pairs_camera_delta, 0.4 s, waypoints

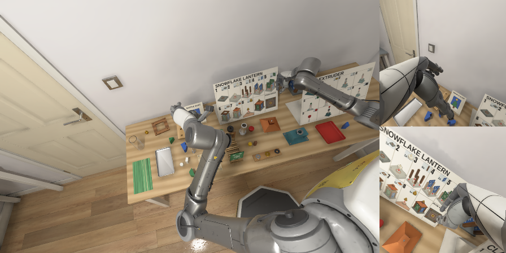R 530 -217 1010, 10 63 77, -22 -74 63, 4, tips 16 36 134, 17 65 135, 7 47 80, -11 44 71. L 5 -69 735, 34 -22 91, 90 37 -24, 104, tips 9 10 133, 25 -112 135, 6 -113 135, -11 -113 131. Base. Camera 1853, -15 -49 -86

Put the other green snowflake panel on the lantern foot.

R: position x=-89 y=+124 z=-21 rotation rx=-1.9 ry=+1.6 rz=-2.2 grip=+1 thumb thumb_x=+0 thumb_y=+0 thumb_z=+0 index index_x=+0 index_y=+0 index_z=+0 middle middle_x=+0 middle_y=+0 middle_z=+0 ring ring_x=+0 ring_y=+0 ring_z=+0 | L: position x=+0 y=+0 z=+0 | base forward=+0 left=+0 turn_left=+0.0
